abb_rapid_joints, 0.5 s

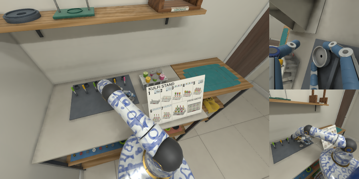R joints -31 76 -13 57 -27 97 -35, 513 43 44, -36 -82 -45, 17 42 -89, 64, tips 0 -45 147, 28 15 150, -38 21 148. Torso joints 594. Base. Head -14 50. Camera 15 133 764, 62 -15 -77, -23 -97 0
MoveAbsJ [-30.6,76.4,-12.7,57.1,-26.9,97.2,-35.5], vmax, fine, tool0;
g_MoveTo 64.0;
Set_thumb [0.0,-44.9,146.8];
Set_index [28.0,15.3,149.6];
Set_middle [-37.7,21.3,148.0];
Set_torso [593.9];
Set_base [0.0,0.0,0.0];
Set_head [-13.6,50.3];

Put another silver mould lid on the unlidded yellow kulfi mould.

MoveAbsJ [-25.8,70.6,-11.1,57.9,-21.4,94.2,-33.9], vmax, fine, tool0;
g_MoveTo 62.6;
Set_index [27.1,16.4,149.8];
Set_middle [-36.1,20.6,147.9];
Set_base [0.0,-0.2,0.0];
